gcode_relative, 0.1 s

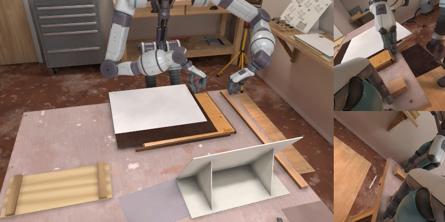R 353 123 783, 23 -6 -97, 20 98 -2, 0, tips 20 46 152, 27 62 154, 9 55 85. L 414 335 788, -8 -3 -100, -7 100 -3, 2, tips 21 -42 153, 24 -74 155, 9 -54 93. Base. Camera 1754 -424 1678, -79 20 -57, 24 97 2

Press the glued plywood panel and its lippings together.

T2 G91 G1 X0.2 Y-2.9 Z-0.4
